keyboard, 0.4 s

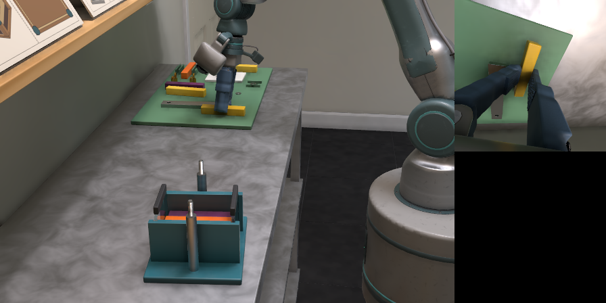R -26 538 1469, -15 98 -14, -20 -17 -96, 18. Base. Camera 574, -1 41 91, 100 2 0

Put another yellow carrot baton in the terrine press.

> r46 s2 x8
